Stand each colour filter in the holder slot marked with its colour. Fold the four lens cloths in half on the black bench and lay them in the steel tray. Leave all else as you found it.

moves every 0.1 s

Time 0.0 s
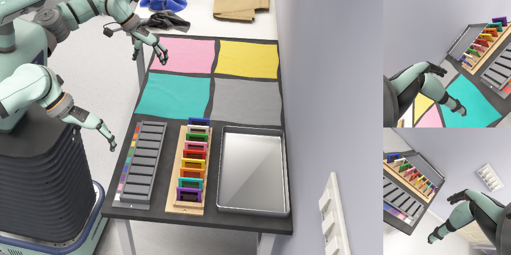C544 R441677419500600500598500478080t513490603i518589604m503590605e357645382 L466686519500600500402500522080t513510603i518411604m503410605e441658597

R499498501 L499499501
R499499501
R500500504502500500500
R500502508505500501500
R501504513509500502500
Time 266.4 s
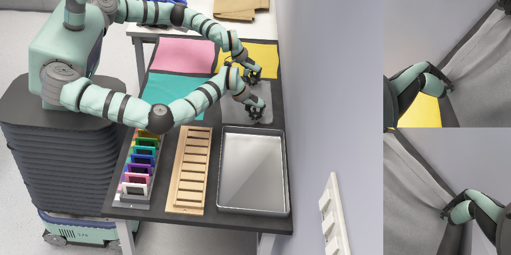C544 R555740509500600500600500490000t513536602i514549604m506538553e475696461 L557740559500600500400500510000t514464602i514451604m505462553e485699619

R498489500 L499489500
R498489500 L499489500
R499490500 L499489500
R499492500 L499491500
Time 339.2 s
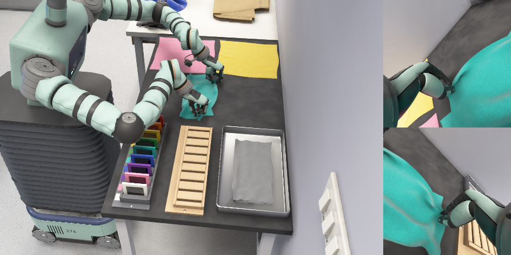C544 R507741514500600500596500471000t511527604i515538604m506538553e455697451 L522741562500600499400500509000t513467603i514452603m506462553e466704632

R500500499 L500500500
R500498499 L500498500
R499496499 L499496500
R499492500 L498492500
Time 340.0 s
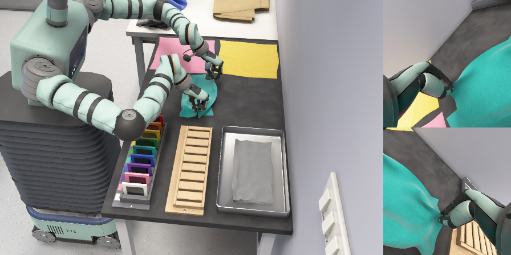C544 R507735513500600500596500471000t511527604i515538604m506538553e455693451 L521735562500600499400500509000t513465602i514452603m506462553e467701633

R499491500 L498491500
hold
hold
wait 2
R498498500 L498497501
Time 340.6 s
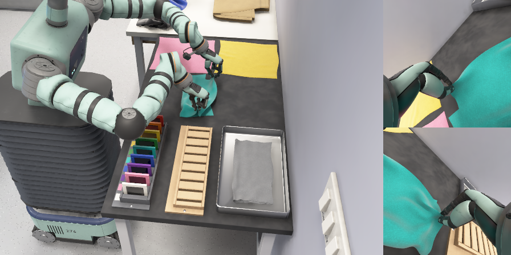C544 R507733514500600500596500471000t511527604i515538604m506538553e456692451 L521734562500600500400500509000t513465602i514452603m506462553e467700633

R498496500 L497496501
R498494501500499500500 L495493501500499500500
R497492501500498500500 L493489501500498500500
R496490501500497500500 L491486502500497501500
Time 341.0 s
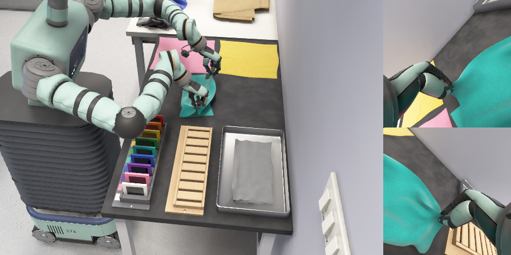C544 R506731514500600500596500473000t511527604i515538604m506538553e456691451 L519731563500600499400500507000t513465602i514452603m506462553e467699634

R495489502500496501500 L490483503501497501500
R495488502501496501500 L490482503501497500500
R496487502501496500500 L489482503500497500500
R495487502500496500500 L488483503500496501500
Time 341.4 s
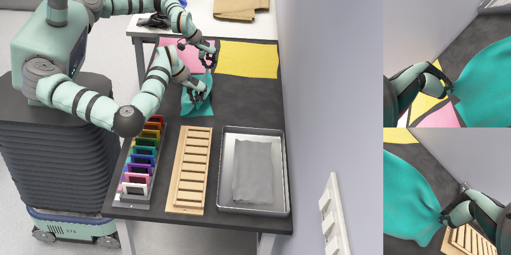C544 R505726515499600500598501479000t511527604i515538604m506538553e455688449 L514724564500600500400500502000t513465602i514452603m506462553e467693635

R495488502500496501500 L488483503500496501500
R495488502500496501500 L487484503501497501500
R494488502500496500500 L486485504501497501500
R494487502500495501500 L486486504500496502500
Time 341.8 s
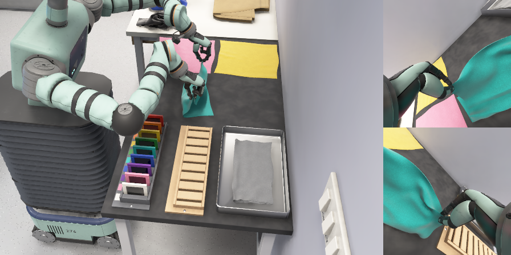C544 R503721516498600500599502485000t511527604i515538604m506538553e455686449 L509717566498600500400498497000t513465602i514452603m506462553e467687636

R494487503500494502500 L485486504500496502500
R495488503500494501500 L485486505500496501500
R495489503500495501500 L484487505500496502500
R494488503500495501500 L483488504500496502500
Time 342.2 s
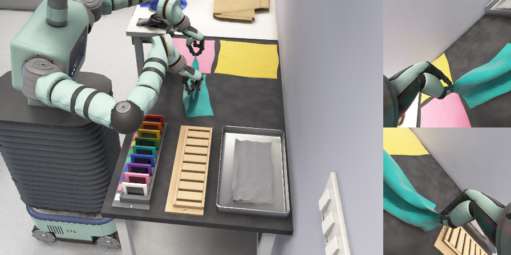C544 R501717517496600500600504494000t511527604i515538604m506538553e455683448 L502712568496600499401496490000t513465602i514452603m506462553e466680639

R493488502501494502500 L484488504500496502500
R493489502501494502500 L483489505500496502500
R494489503500494501500 L484489505500496502500
R495490503500495501500 L486490504500496501500
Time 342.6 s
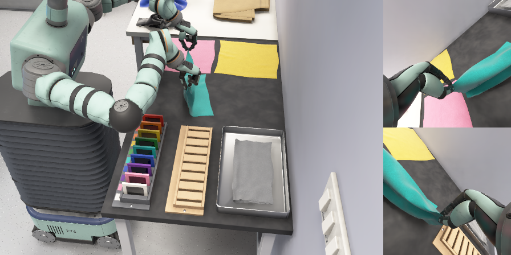C544 R498712518494600500600506503000t511527604i515538604m506538553e455681447 L495708570494600499401494484000t513465602i514452603m506462553e465673641

R495493502500497501500 L489492503500497501500
R497494501500498501500 L492494501
R498496501 L495496500
R498497500500499500500
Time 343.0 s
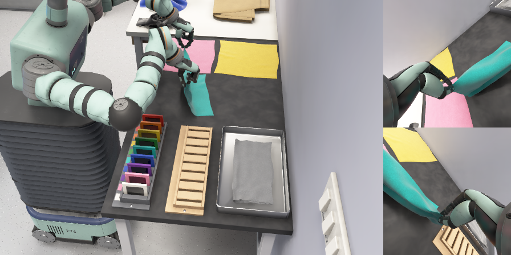C544 R497711519493600500600507506000t511527604i515538604m506538553e455680447 L493706571493600499402493482000t513465602i514452603m506462553e464669641

R498498500
hold
hold
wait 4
R498499500 L497499500
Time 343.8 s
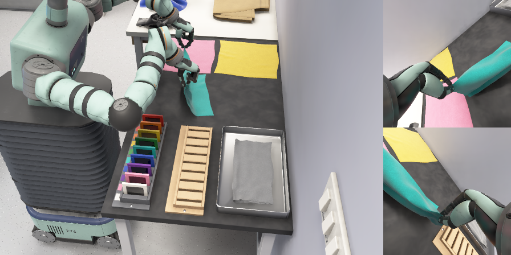C544 R497711519493600500600507506000t511527604i515538604m506538553e455680447 L493706571493600499402493482000t513465602i514452603m506462553e464669641

R497500500 L496500500500499500500
R495502499500500501500 L495502500500499501500
R493504499 L493504499
R491506499500500501500 L491507499500500501500
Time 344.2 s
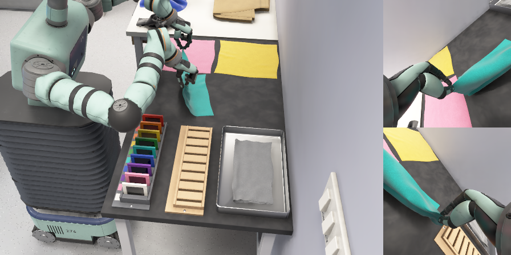C544 R495712519492600500599508506000t511527604i515538604m506538553e454680447 L491708571492600499402492481000t513465602i514452603m506462553e464669641

R490508499500500502500 L489508499500500502500e502508499
R489509499499500502500 L488508499500500502500
R489509499499500502500 L488509499500500502500
R488508499500500502500 L488509499500500502500
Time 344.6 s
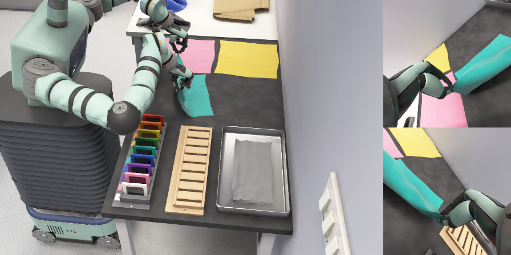C544 R491716518490599499599510506000t511527604i515538604m506538553e454682445 L486712570490599498402489481000t513465602i514452603m506462553e464671641

R488508499500500502500 L488509498500500502500
R489508499500500502500 L489509498499500502500
R491508499500500502500 L491509499499500502500
R498507500 L499508500500500500500
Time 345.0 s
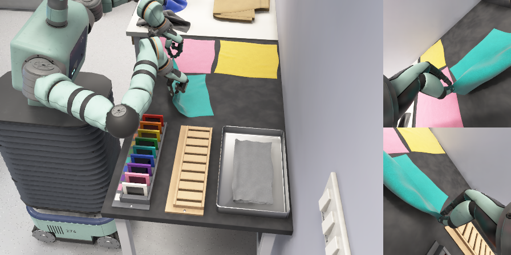C544 R487721518487599499599513506000t511527604i515538604m506538553e453683444 L482717570487599498403486482000t513465602i514452603m506462553e464673641

R506506500500500499500e501513503 L507507501
R510505501500500498500 L512506501501500498500
R512504501500500498500 L513505501501500497500
R512503501500500498500 L512504501500500497500
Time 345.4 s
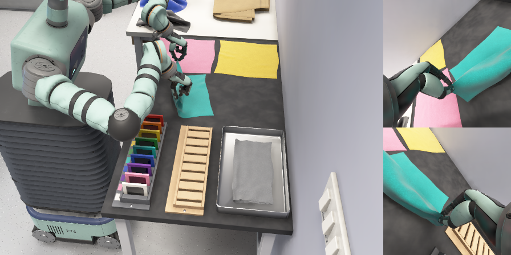C544 R491724518488599499599512506000t511527604i515538604m506538553e453688445 L487720570489599499402489481000t513465602i514452603m506462553e465677641

R511502501500500497500 L512504501500500498500
R512503501500500497500 L512504502500500498500
R512504501500500497500 L512504501500500497500e500515499
R512504501 L512505501501500497500
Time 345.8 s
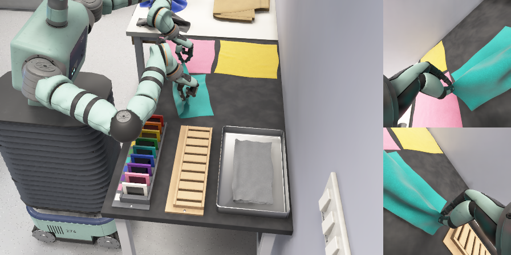C544 R497726519492600499599508506000t511527604i515538604m506538553e454690447 L493723571492600499402492481000t513465602i514452603m506462553e465681641

R512504501501500498500 L511507501
R511504501501500497500 L511508501500500498500
R511504501500500497500 L511507501500500497500
R511505501500500498500 L510507501
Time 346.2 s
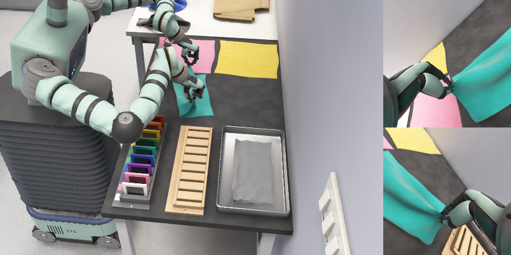C544 R503728519495600499600505506000t511527604i515538604m506538553e454693449 L498727571495600500402495481000t513465602i514452603m506462553e465686641

R511505501500500498500 L511508501500500498500
R511505501500500497500 L511508501500500498500
R511505501 L510507501500500498500
R511505501500500498500 L510507501500500498500
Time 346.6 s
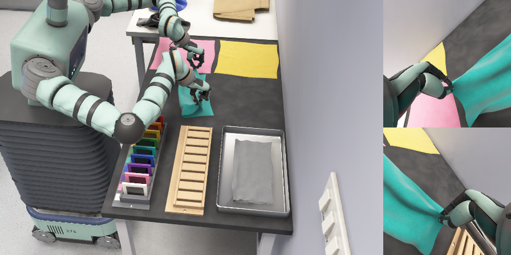C544 R508731520498600499600503506000t511527604i515538604m506538553e455696451 L504731572497600500402497481000t513465602i514452603m506462553e464690641

R510506501501500498500 L510508500500500498500
R506508500501500498500 L509509500501500498500
R502510500 L506510500
R498510500 L502510500500500499500
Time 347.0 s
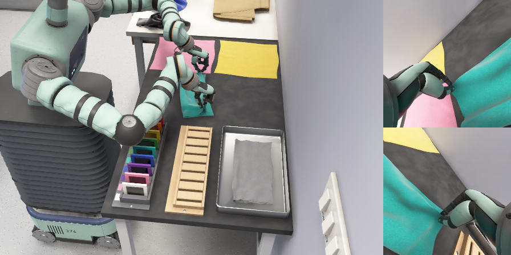C544 R512736520499600500600501506000t511527604i515538604m506538553e455699452 L508736572499600501402499481000t513465602i514452603m506462553e464694640

R497507500 L499508500
R497504500 L498505500
R498502499 L498502500
hold
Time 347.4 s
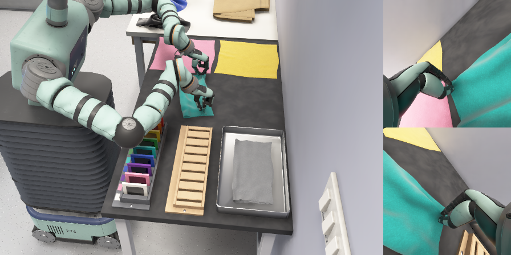C544 R511739520500600500600500506000t511527604i515538604m506538553e454701452 L508739572500600500402500481000t513465602i514452603m506462553e464696640

R499499500
hold
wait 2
R499497500t502507498i500498499m500500502 L499497499t500502500i499499500m500500502
R499496500t502498500i498515503m500500505 L499496499t500511502i499492502m500501504
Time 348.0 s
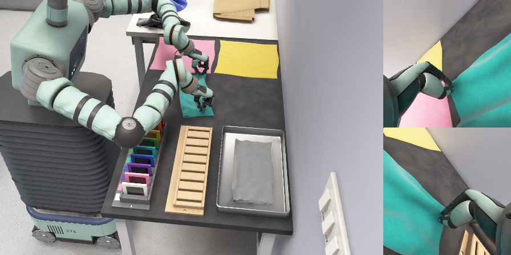C544 R511739520500600500600500506000t511527604i515538604m506538553e454701452 L508739572500600500402500481000t513465602i514452603m506462553e464696640

R499495499t502491500i498522502m500499508 L499495500t500517502i499487502m500502507
R498495499t502490500i498523501 L499494500t500515502m500501507
R498494500i499517499m500500504 L499494500
R499492500t500497500i500507499 L499492500m500500503
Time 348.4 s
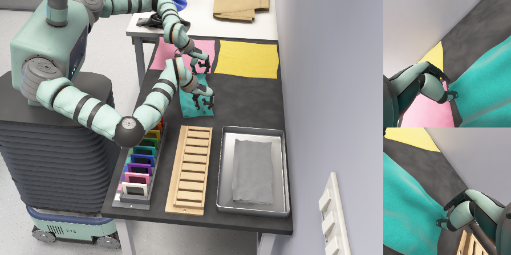C544 R511737520500600500600500506018t513518604i513560606m506537561e454700451 L508737572500600500402500481017t513481604i513439605m506464561e464695640

R499490500m500500501 L499490500
R499488500i500499500 L499489500
R499487500 L498488499
R499489500 L498489499
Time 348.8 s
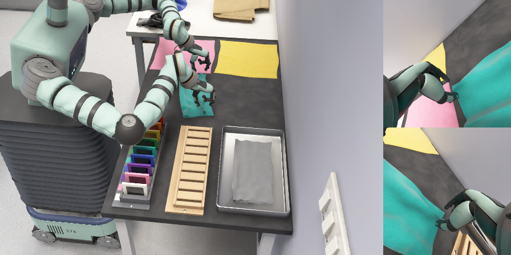C544 R511733520500600500600500506019t513517604i513562606m506537562e455698451 L508733572500600500402500481018t513482604i513439605m506464562e465692640

R499492500 L499491500
R499494500 L500494500
hold
hold
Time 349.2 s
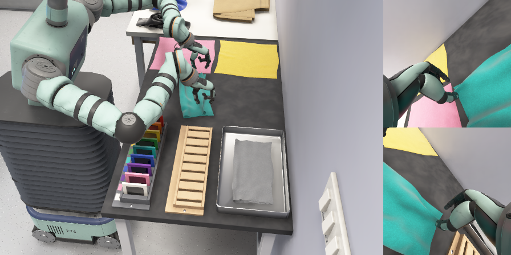C544 R511731520500600500600500506019t513517604i513562606m506537562e455697452 L508731572500600500402500481018t513482604i513439605m506464562e465691640

hold
R497499499 L497498500500500499500
R496499499500500499500 L495498499
R493499499 L492499498500501499500
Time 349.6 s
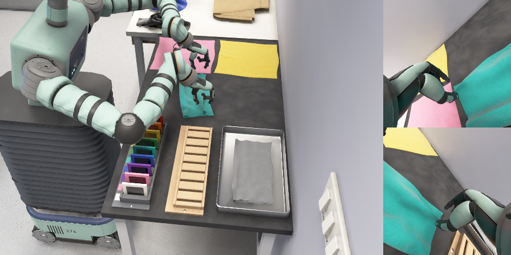C544 R510731520501600500600499506019t513517604i513562606m506537562e455697451 L507731572501600500402501482018t513482604i513439605m506464562e465691640

R490499499500499499500 L489499498
R487499500500498498500 L486499497500501498500
R484500500500498498500 L483500496500502498500
R483500499500499498500 L482500496500502498500
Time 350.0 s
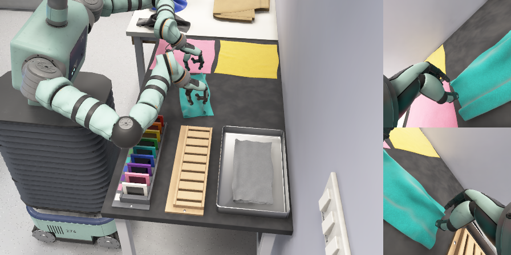C544 R505731520503600500600497509019t513517604i513562606m506537562e453697448 L501731571503600500401503484018t513482604i513439605m506464562e464691641

R484500499500499498500 L483499496501502498500
R484500499500498498500 L483499496501502498500
R484501499500498498500 L482500496500502498500
R484504499500499498500 L483502496500502498500
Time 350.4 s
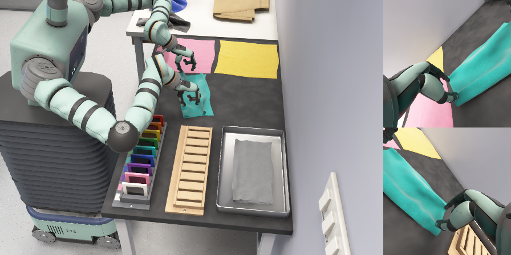C544 R498732519507600501599493511019t513517604i513562606m506537562e451699445 L494732569507600501401507487018t513482604i513439605m506464562e464691641

R486506499500499498500 L484505497
R490509499 L488509498500501499500
R494512500500500499500 L492512498
R497511500 L496512499500500499500
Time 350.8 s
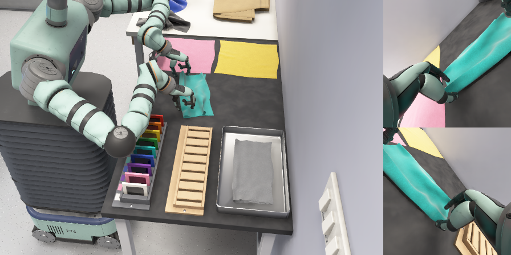C544 R495737519509600501599491511019t513517604i513562606m506537562e449702444 L490737568509600501401509488018t513482604i513439605m506464562e464694640

R498508500 L498509500
R499505500 L498506500
R499503500 L499503500
hold
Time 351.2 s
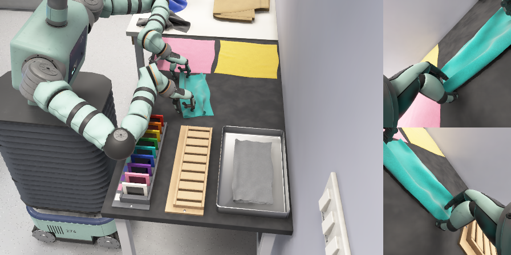C544 R495740519509600501599491511019t513517604i513562606m506537562e448704444 L490740568509600501401509488018t513482604i513439605m506464562e464697640

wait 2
L499499500
R499499500 L499500500
R499500500 L499500499
L499501499
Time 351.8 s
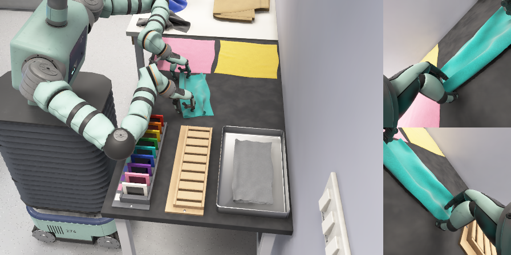C544 R495740519509600501599491511019t513517604i513562606m506537562e448705444 L490740568509600501401509488018t513482604i513439605m506464562e464697640

L499501500
R499499500
L499501500
Lt500501500
R500500500
hold
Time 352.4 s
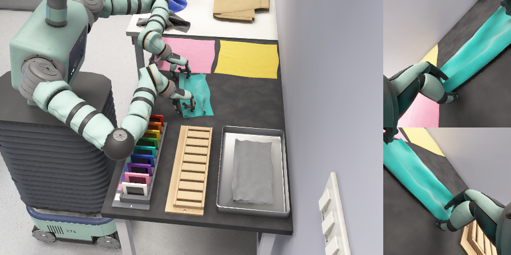C544 R495740519509600501599491511019t513517604i513562606m506537562e448705444 L490741568509600500401509488018t513482604i513439605m506464562e464697640

hold
Rt500502500i500496500 Lt500498500i500503500
Rt500504500i500494500 Lt500496500i500505500
R499499500i500494500 Li500505500
Rt500505500i500494500 Lt500496500i500505500
